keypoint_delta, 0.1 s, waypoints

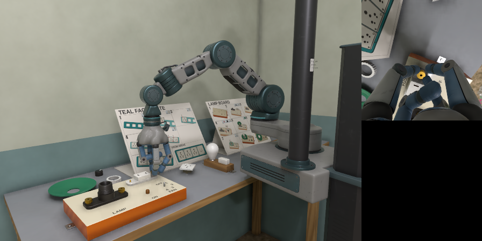R -102 304 849, 0 100 0, 30 0 -95, 15, tips 0 -18 160, 24 0 157, 0 15 158, 23 0 99. Base. Camera 374, 0 15 99, 100 2 0

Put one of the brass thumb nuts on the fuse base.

R501499500496501504500501495t500491498i500500500m500507500r500500500 B500500500
